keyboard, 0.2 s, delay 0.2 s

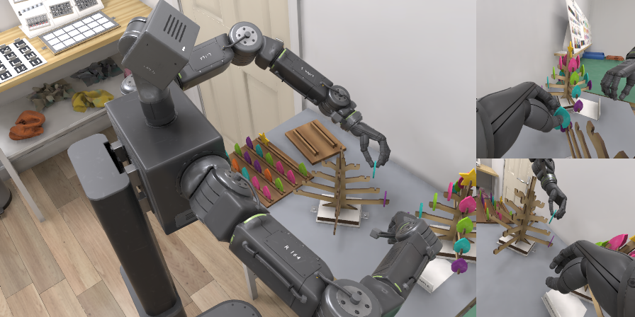R 244 997 730, -22 95 20, 39 -10 92, 14, tips 12 28 104, 18 55 105, 4 55 105, -10 61 102, -23 63 92. L 244 960 943, -3 75 -66, -99 9 14, 0, tips 11 -34 103, 18 -47 105, 5 -47 105, -10 -61 102, -23 -63 92. Base. Camera 1139, -9 69 72, 99 13 0

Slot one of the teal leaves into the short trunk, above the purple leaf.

L> a1 f3 s3 x1
